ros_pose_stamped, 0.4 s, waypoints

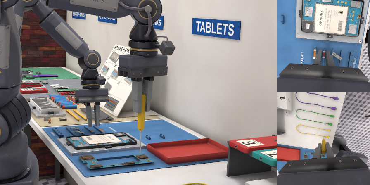R 348 -402 1075, 0 0 -100, -96 -27 0, 15. L 419 160 892, 1 -25 -97, -100 -1 -1, 15. Base. Camera -86 -1355 1301, 40 90 -18, 92 -40 4
right_pose: {position: {x: 0.3477, y: -0.4015, z: 1.0750}, orientation: {x: 0.797, y: -0.604, z: 0.001, w: 0.000}}
right_gripper: {position: 0.0149}
left_pose: {position: {x: 0.4192, y: 0.1597, z: 0.8919}, orientation: {x: 0.706, y: -0.697, z: 0.091, w: 0.086}}
left_gripper: {position: 0.0149}
base: {forward: 0.0000, left: 0.0000, turn_left: 0.000}

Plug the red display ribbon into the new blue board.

right_pose: {position: {x: 0.3479, y: -0.4016, z: 1.0750}, orientation: {x: 0.797, y: -0.604, z: 0.001, w: 0.000}}
right_gripper: {position: 0.0000}
left_pose: {position: {x: 0.4171, y: 0.1663, z: 0.8807}, orientation: {x: 0.706, y: -0.696, z: 0.093, w: 0.089}}
base: {forward: -0.0001, left: 0.0001, turn_left: 0.000}
